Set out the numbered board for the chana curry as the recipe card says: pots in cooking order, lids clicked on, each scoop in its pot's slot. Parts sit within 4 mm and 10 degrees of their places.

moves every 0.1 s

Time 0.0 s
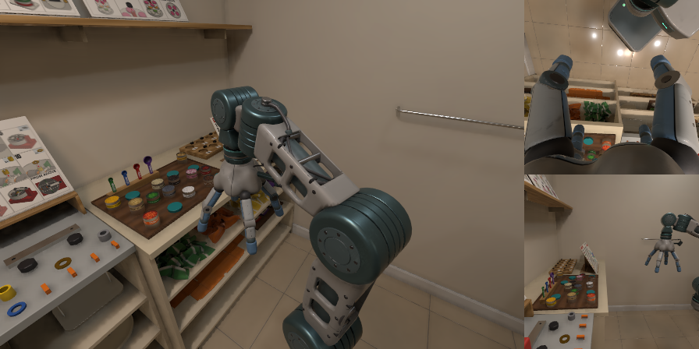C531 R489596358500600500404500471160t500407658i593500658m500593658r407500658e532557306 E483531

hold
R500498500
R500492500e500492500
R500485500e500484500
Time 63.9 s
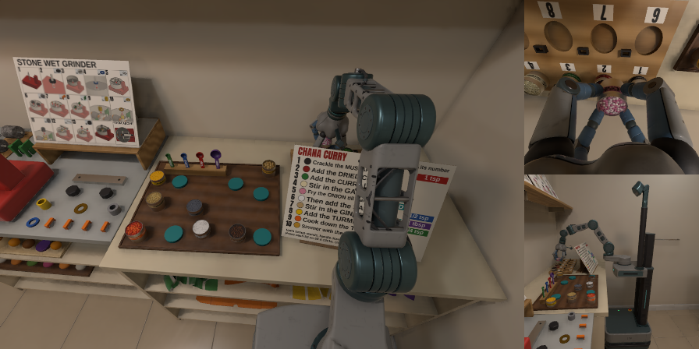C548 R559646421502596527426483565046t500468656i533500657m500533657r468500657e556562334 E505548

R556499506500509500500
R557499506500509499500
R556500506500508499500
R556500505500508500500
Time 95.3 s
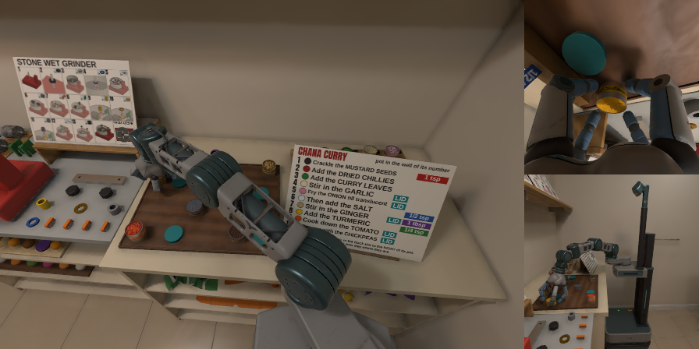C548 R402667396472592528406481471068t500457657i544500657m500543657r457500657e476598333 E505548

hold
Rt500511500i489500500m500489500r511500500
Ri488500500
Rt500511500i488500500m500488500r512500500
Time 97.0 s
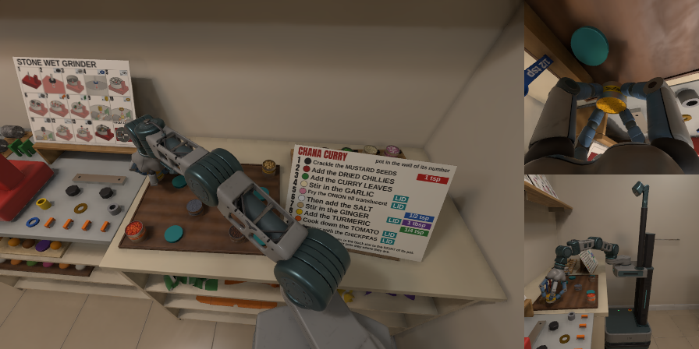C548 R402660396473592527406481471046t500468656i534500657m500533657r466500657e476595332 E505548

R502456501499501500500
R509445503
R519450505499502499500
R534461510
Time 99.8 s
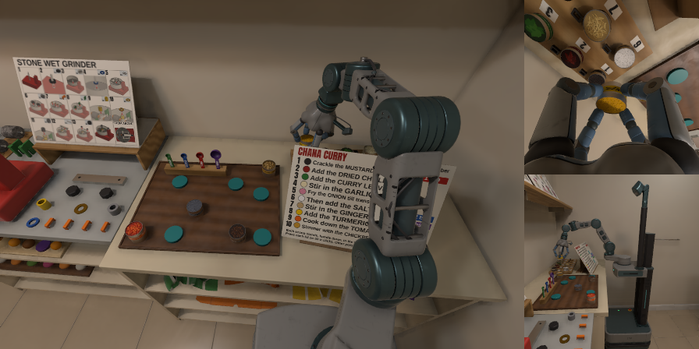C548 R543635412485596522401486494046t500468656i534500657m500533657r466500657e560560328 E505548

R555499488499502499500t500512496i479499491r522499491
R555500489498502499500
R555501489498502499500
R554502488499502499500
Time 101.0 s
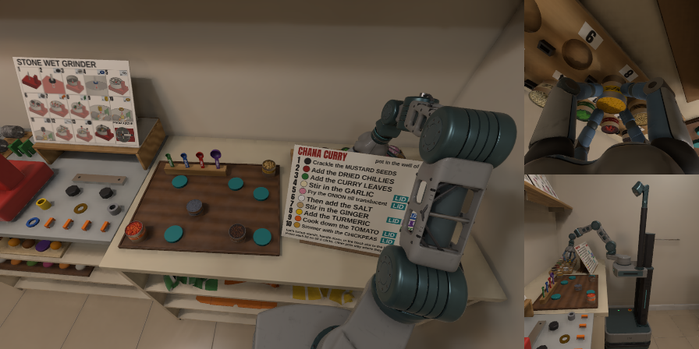C548 R587659403489597519401489501046t500467656i534500657m500533657r466500657e582564326 E505548

R499505500i479499492r522499491
R499500500i479498491r522498491
Ri479498491r522498491
Ri479498491r522498491
R500503500501500500500i479498491r522498490
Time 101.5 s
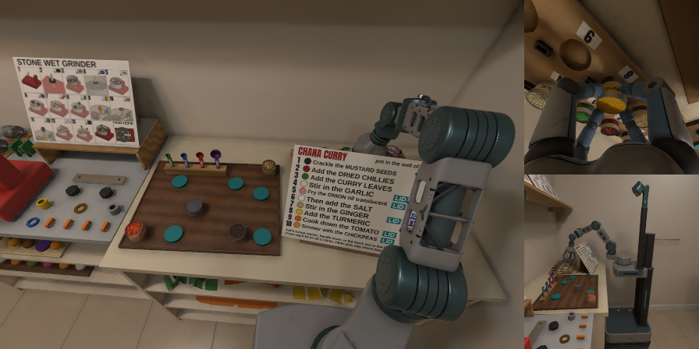C548 R587659403489597520401489501046t500467656i534500657m500533657r466500657e582564326 E505548

R499508499503500501500i479498491r522498490
R499512499503500501500i479498491r522498490
R500512499i479498491r522498491
R500509500501500500500i479498491m499481492r522498491
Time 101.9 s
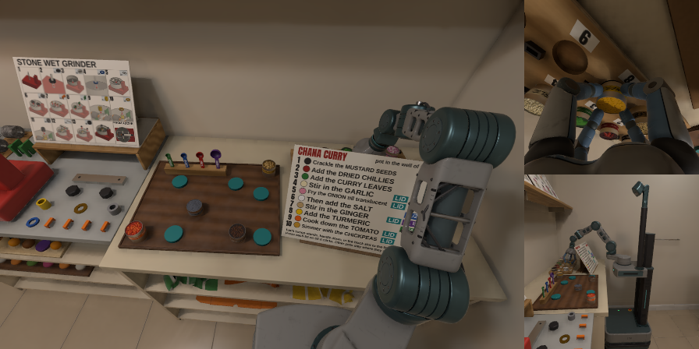C548 R586664403488597523401488500046t500467656i533500657m500533657r466500657e583565326 E505548

R500504500i479498492m499481492r522498491
Ri479498492m499481492r522498491
Ri479498491m499481492r522498491
Ri479498491m499481492r522498491
Rt500509497i484498494m499485495r517498494
R500500500t500503499i495499498m500495498r506499498
Rt500499500i501500500m500501500r499500500
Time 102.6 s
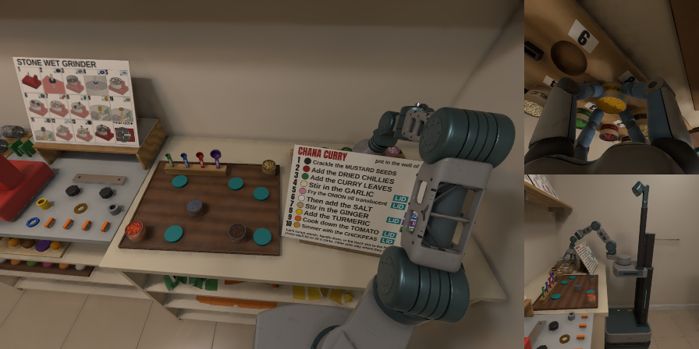C548 R587665403488597523401488500048t500467657i534500657m500534657r466500657e583565327 E505548

Rt500497500i503500500m500503500r497500500
Rt500495500i505500500m500505500r495500500
Rt500491500i508500500m500509500r492500500
Rm500507500r494500500
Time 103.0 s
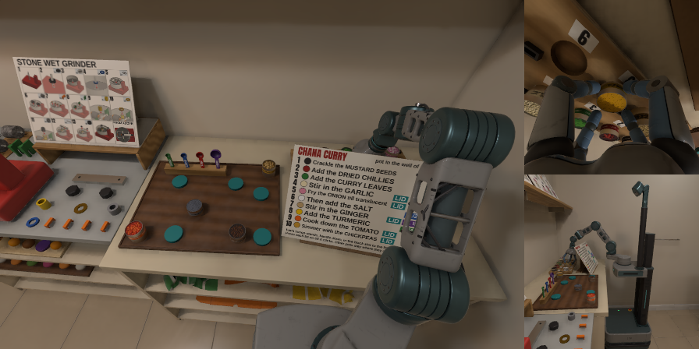C548 R587665403488597523401488500062t500459657i540500657m500540657r459500657e583565327 E505548

hold
R500498500r498500500
R500488500t500500501i502500501
R497476501
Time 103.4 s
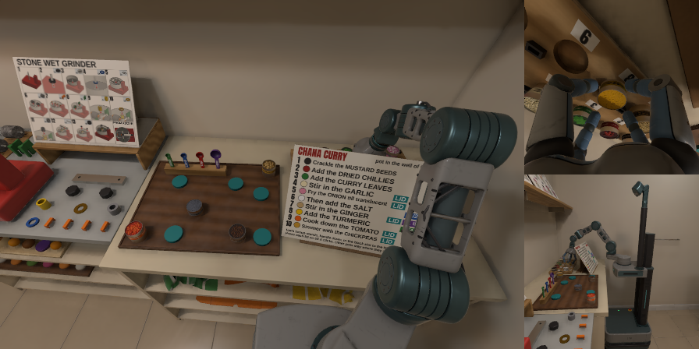C548 R586661403488597523401488500067t500457657i544500657m500543657r457500657e583564326 E505548

R484469506499499499500
R468471511m500501501
R454482516498499499500
R449493518
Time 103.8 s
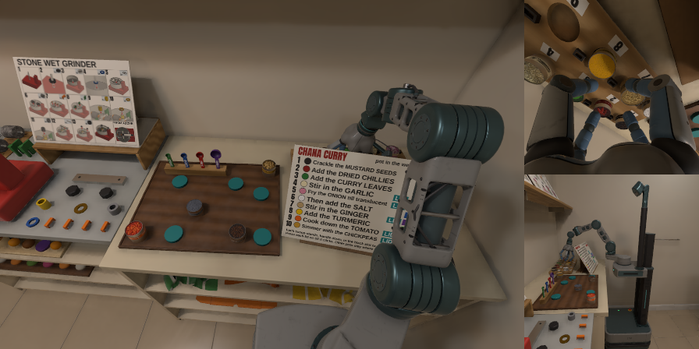C548 R575652406489597522401489499068t500457658i544500658m500544658r457500657e576562326 E505548

R447499519498499499500
R446500519
R446500518498499499500
R447500518
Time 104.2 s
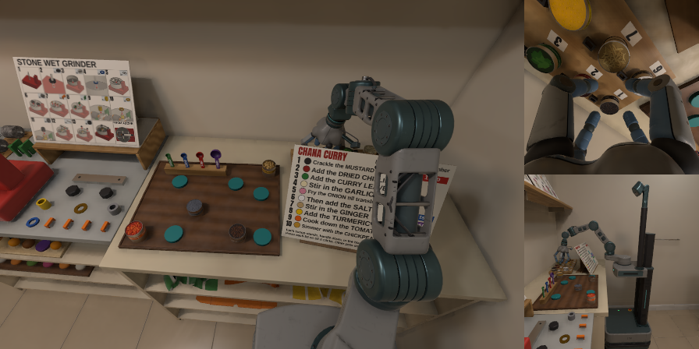C548 R550652415490598519400490499068t500457658i544500658m500544658r456500657e564564334 E505548

R446500517499499499500
R446500516499499499500
R445500511498499499500
R445500505498499499500
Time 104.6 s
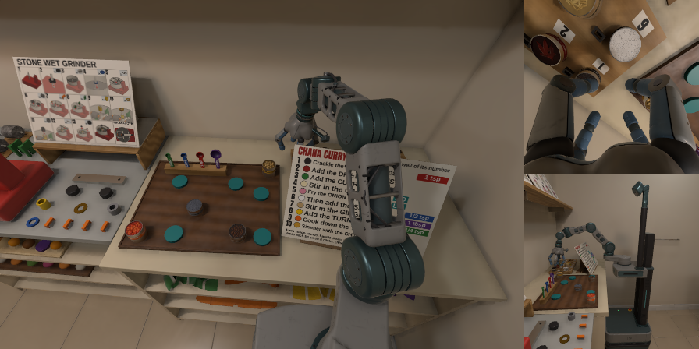C548 R528652420491598516400492498068t500457658i544500658m500544658r456500657e550569341 E505548

R444499498499498499500
R444499491499498499500
R446500484498499499500
R448500479498499499500
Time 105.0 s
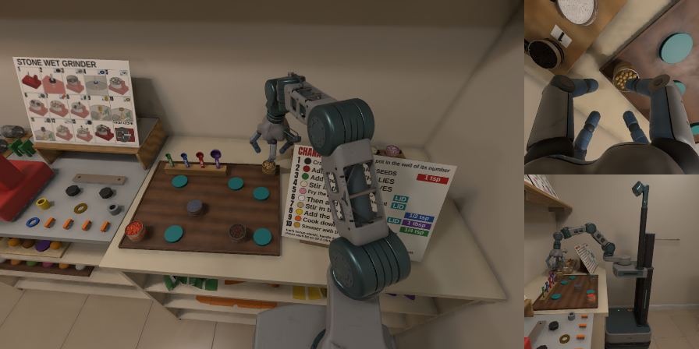C548 R505652416493599513400493496068t500457658i544500658m500544658r456500657e537570342 E505548

R451500473498499499500
R453499469498499499500
R455500467498499499500
R455500467498498499500
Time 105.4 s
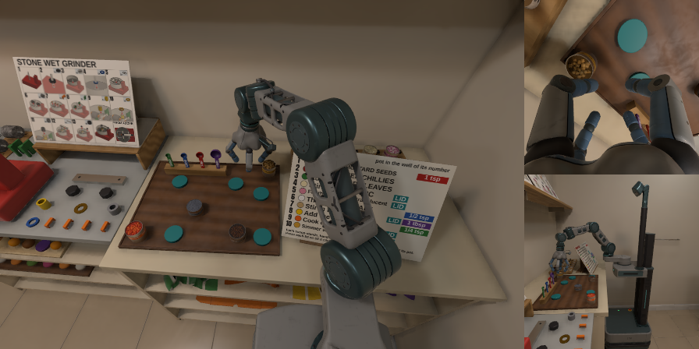C548 R488652405494599511400494495068t500457658i544500658m500544658r456500657e526567337 E505548

R455500466498498499500
R454499466498499499500
R455500466498499499500
R455500467498499499500e477503490
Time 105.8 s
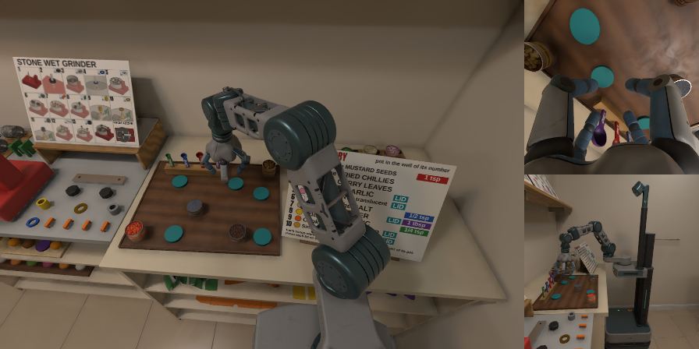C548 R467652389495600508400496493068t500457658i544500658m500544658r456500657e517566331 E505548

R455500467498499499500
R455500467498499499500
R454500466498498499500
R455500466498498499500
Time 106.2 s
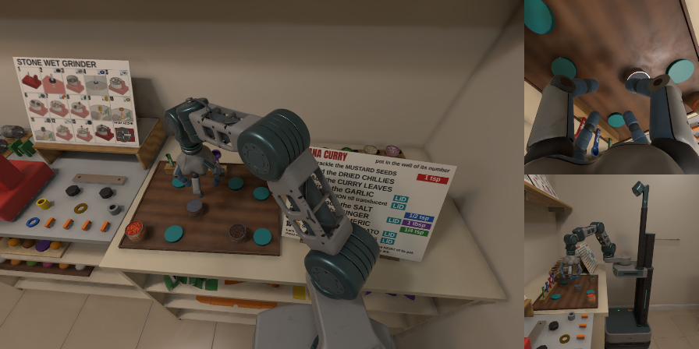C548 R448652374497600506400498491068t500457658i544500658m500544658r456500657e506568327 E505548

R456500467498499499500
R455499467498499499500
R454500466498499499500
R455500466498499500500
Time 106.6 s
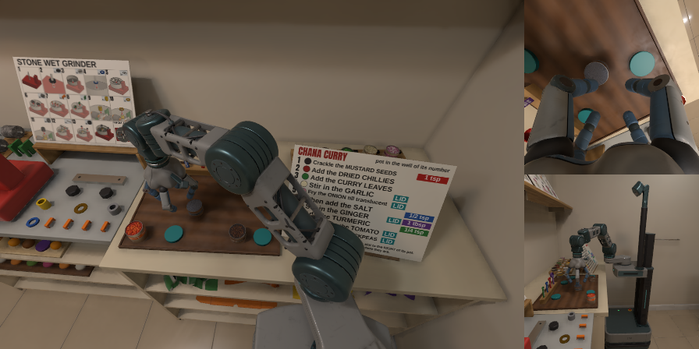C548 R429652360499600503401499490068t500457658i544500658m500544658r456500657e492571322 E505548

R455500467498499500500
R456500467
R456500467499499499500
R459500469499499499500
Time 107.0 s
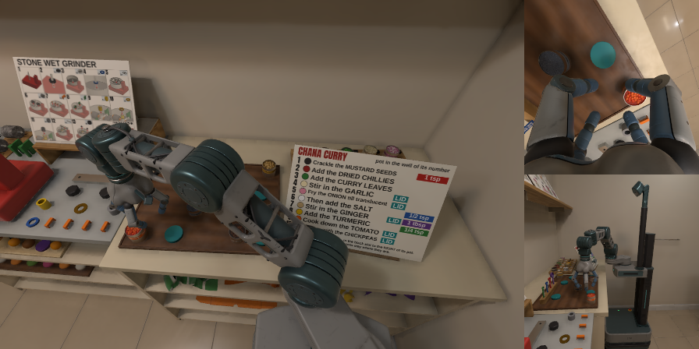C548 R413651348500600501401500489068t500457658i544500658m500544658r456500657e478576316 E505548

R467500476499499500500
R476500483
R488499491
hold
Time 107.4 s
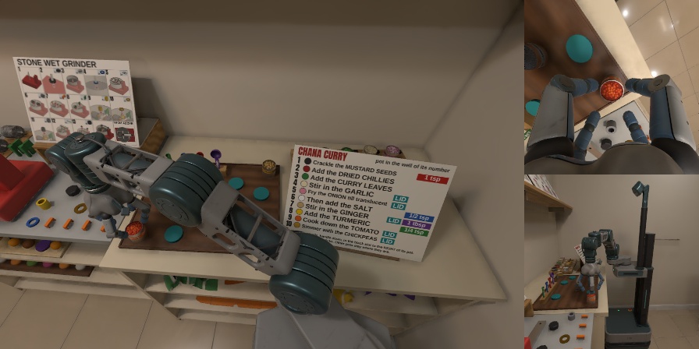C548 R403651340500600500401500488068t500457658i544500658m500544658r456500657e470581313 E505548

R500500501500500500500
R501500501
hold
R500504500
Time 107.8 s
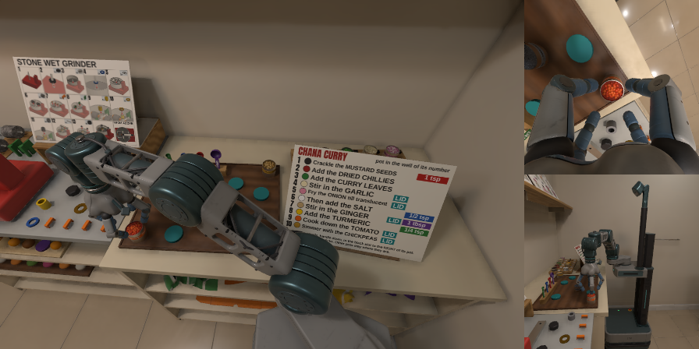C548 R403652340500600500401500488068t500457658i544500658m500544658r456500657e469581312 E505548

R500512500
R500520500
R500523500
R500522500
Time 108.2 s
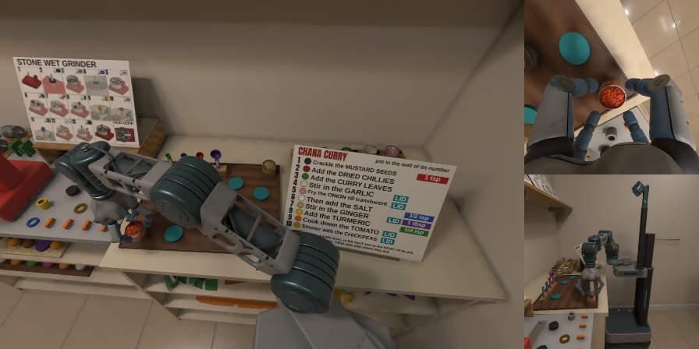C548 R403660340500600500401500488068t500457658i544500658m500544658r456500657e469583313 E505548

R500518500
R501512499
hold
hold
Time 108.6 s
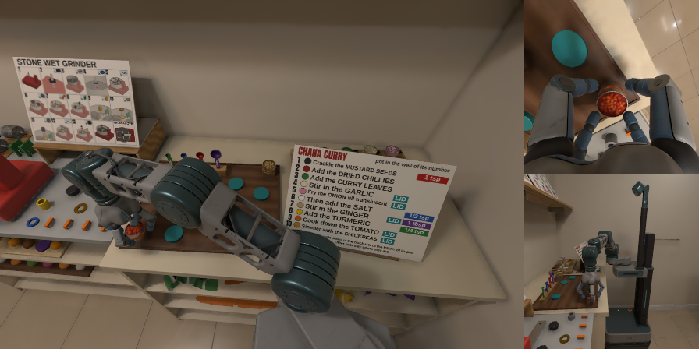C548 R403664340500600500401500488068t500457658i544500658m500544658r456500657e468584313 E505548

hold
Rt500513500i487500500m500487500r511500501
hold
Rt500513499i487500499m500487499r512500500
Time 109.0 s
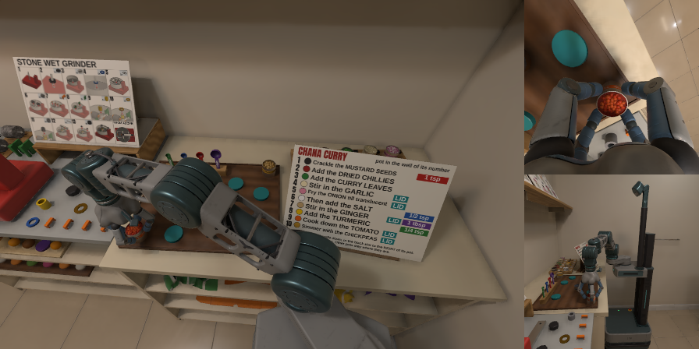C548 R403664340500600500401500488048t500467658i534500658m500535658r465500658e468584313 E505548

Rt500503500
Rt500502499i497500499m500497499r502500499
Rt500508497i489500496m500488496r510500496
Rt500514494i480500492m500480492r519500492
Rt500517493i475500489m500474489r524500490
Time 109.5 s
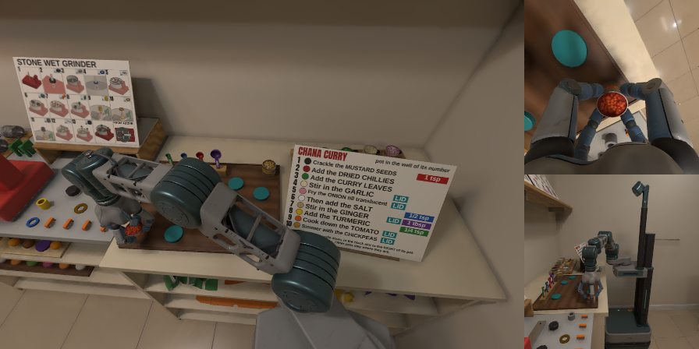C548 R403664340500600500401500488045t500469657i533500658m500533658r468500657e468584313 E505548

R500493501m500474489
R501480501
R509472507500501500500
R523473518500503500500
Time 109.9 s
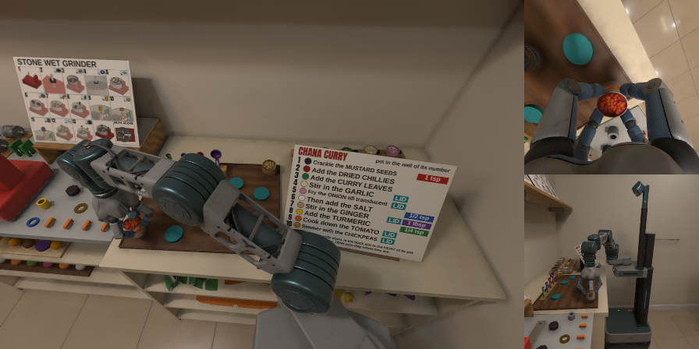C548 R404657341500600500401500488045t500469657i532500657m500533658r468500657e470581313 E505548

R535481529500505500500
R542488534499506500500
R544494535499505500500
R544496535500505500500
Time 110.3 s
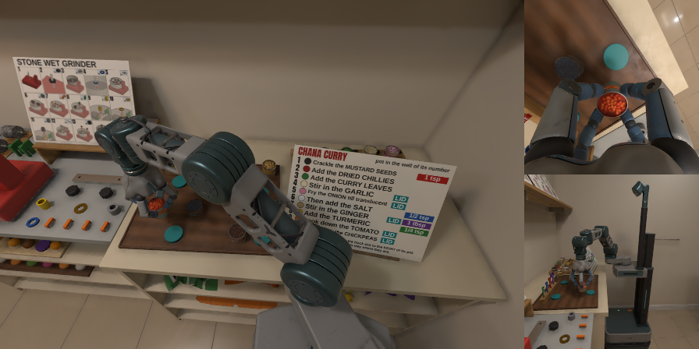C548 R422652356499600500400499496045t500469657i532500657m500533658r468500657e482575320 E505548

R545496536500506499500
R544495536500506499500e529496517
R544495536500506500500
R545496536500506500500
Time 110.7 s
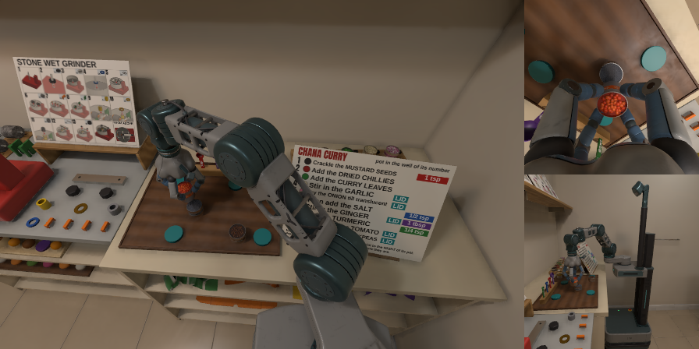C548 R440650371500600500400500505045t500469657i532500657m500533658r468500657e495572326 E505548

R544496535500507500500
R543496535500507499500
R544495536500507499500
R545495536500507500500
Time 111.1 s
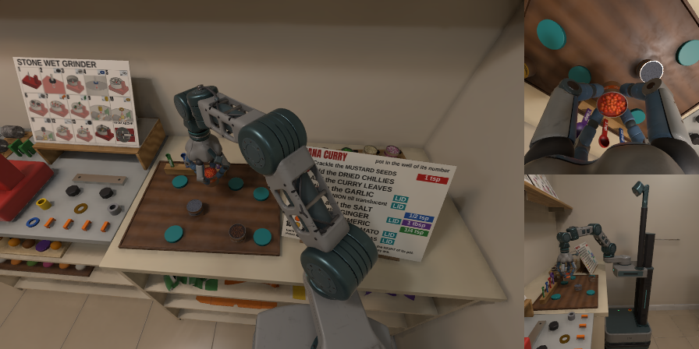C548 R456649384500600500401500514045t500469657i532500657m500533658r468500657e505571333 E505548

R545496536500507500500
R544496535500507500500
R545496534500507500500
R546496532500507500500
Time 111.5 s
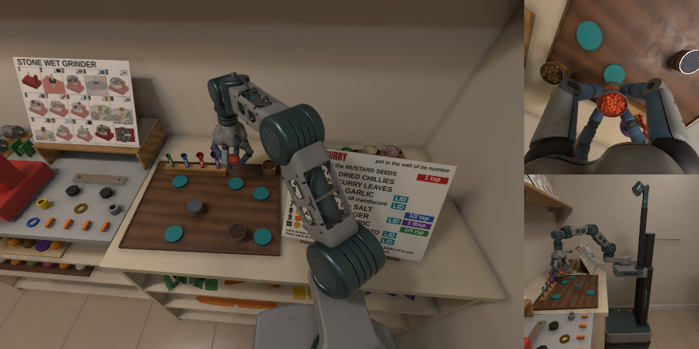C548 R475647399500600500403500524045t500469657i532500657m500533658r468500657e514572339 E505548

R549496528500507500500
R551497524501507500500
R553497519501507499500
R555497514500507499500
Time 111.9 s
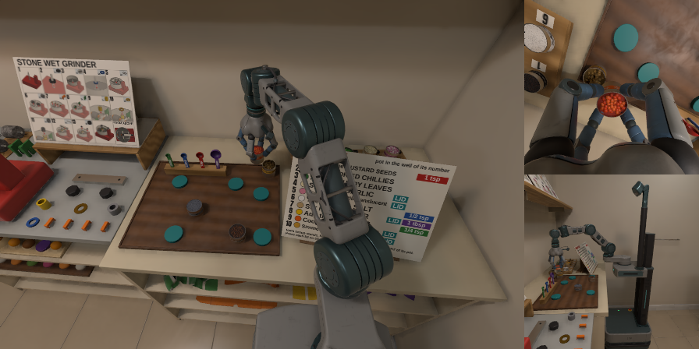C548 R498646410500600500406500534045t500469657i532500657m500533658r468500657e525573344 E505548

R555498509500507500500
R557499504500507500500
R557499499500507500500
R556499496500507500500
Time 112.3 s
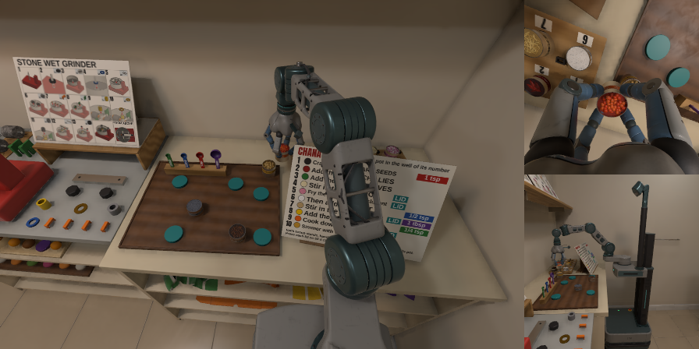C548 R522645411500600500410500544045t500469657i532500657m500533658r468500657e538569343 E505548

R556499494500507500500
R557499493500507500500
R557500494500507499500
R556500494500507499500
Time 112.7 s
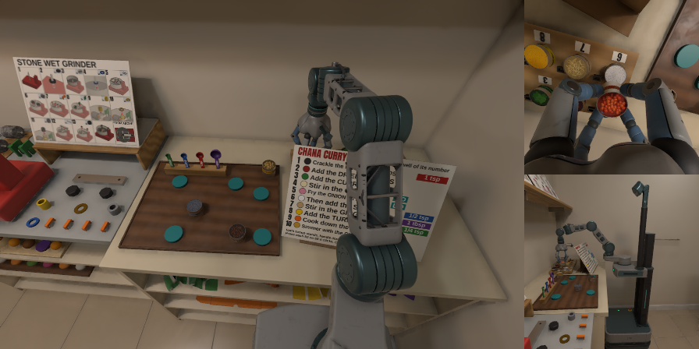C548 R545646409500600500415500552045t500469657i532500657m500533658r468500657e550566339 E505548

R556500494500507500500m501474488
R557499494500507500500
R557499494500506500500
R555500494500506500500m501474488
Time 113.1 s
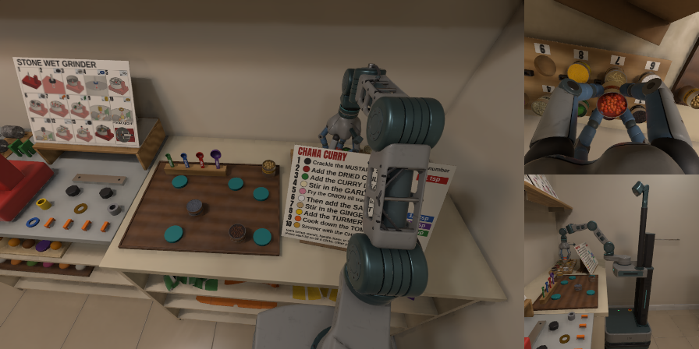C548 R569645407500600500420500560045t500469657i532500657m500533658r468500657e562565336 E505548

R556500494500506500500m501474488
R557500493500506499500m501474488
R557500493500506499500m501474488
R556499494500506500500m501474488
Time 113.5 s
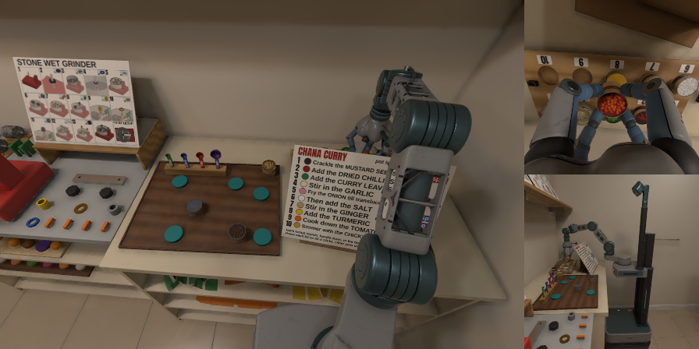C548 R589646404500600500425500566045t500469657i532500657m500533658r468500657e573566335 E505548

R552506495500506500500m501474488
R546518495500505500500m501474488
R532526496500504499500t500515494m501474488
R516526498500503499500m501474488
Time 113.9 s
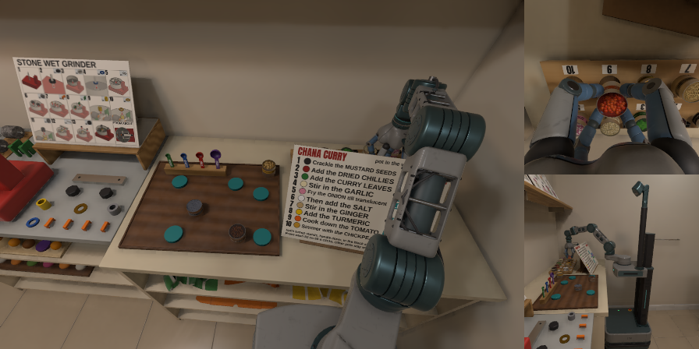C548 R608652402500600500430500571045t500469657i532500657m500533658r468500657e583571336 E505548

R505520500m501474488
Rm501474488
Rm501474488
Rm501474488r523501490
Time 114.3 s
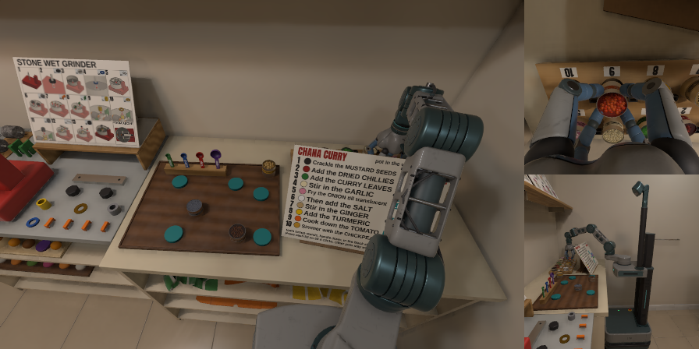C548 R610657402500600500431500572045t500469657i532500657m500533658r468500657e584572338 E505548

Rm501474488r523501490
R499501500m502474488r523501490
R499506500500500501500m502474488r523501490
R499511499501500502500m502474488r523501490
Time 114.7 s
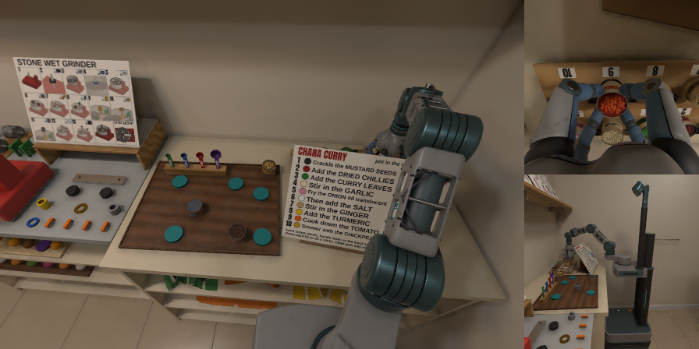C548 R609658403500600500431500572045t500469657i532500657m500533658r468500657e584572338 E505548

R500514499m502474488r523501490e507504499
R501512500m502474488r523501490
R500507500m502474488r523501490
Rm502474488r523501490
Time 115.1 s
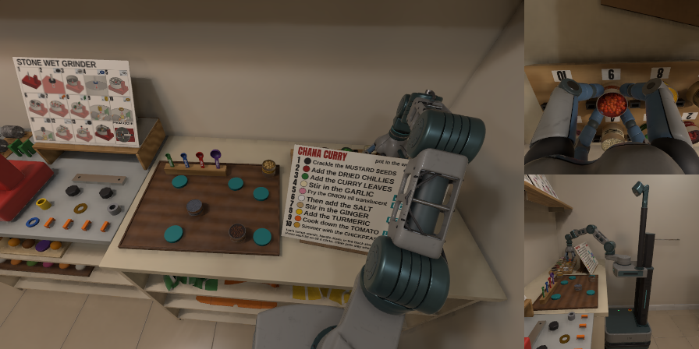C548 R609662402499600501431499572045t500469657i532500657m500533658r468500657e586574338 E505548

Rm502474488r522501490
Rm502474488r523501490
Rm502474488r523501490
Rt500508498i488500496m501486495r512500496
Rt500501500i501500500m500501500r499500500
Rt500498500i502500500m500502500r498500500
Rt500496500i504500500m500504500r496500500
Rt500489500i510500500m500509500r490500500
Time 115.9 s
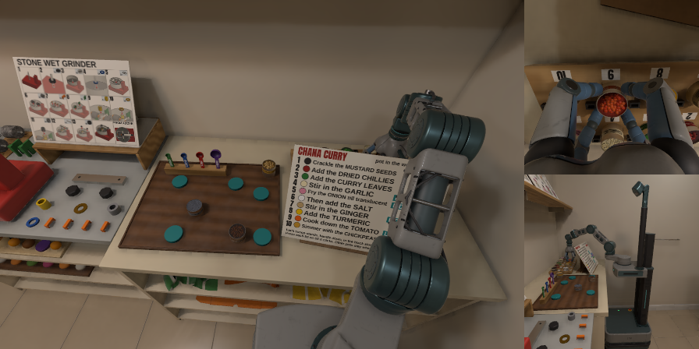C548 R609663402499600501431499572052t500466657i536500658m500537658r464500657e586574338 E505548

Rt500488500i510500500m500509500r490500500
Rt500493500i507500500m500506500r493500500
Ri502500500r498500500
Rm500500499
hold
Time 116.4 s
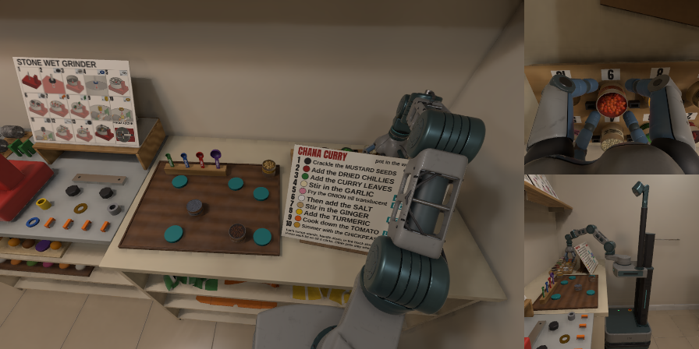C548 R609663402499600501431499572068t500456658i544500658m500544658r456500658e586574338 E505548

R500493500
R499482500
R489476503
R472478509
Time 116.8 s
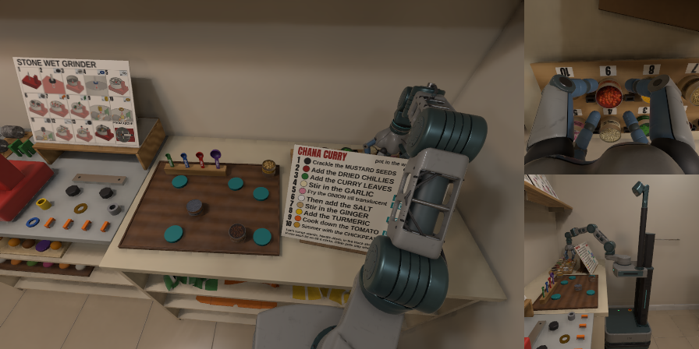C548 R606656403499600501431498572068t500456658i543500658m500543657r457500658e584572337 E505548

R457486514
R450493517
R449498516499500500500
R448499516
